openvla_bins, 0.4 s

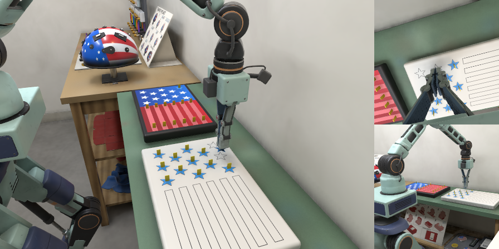R 89 40 652, 1 87 50, 28 48 -83, 0. Base. Camera 442, -1 -87 -50

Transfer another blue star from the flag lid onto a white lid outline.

128 142 137 128 128 128 0 128 128 128
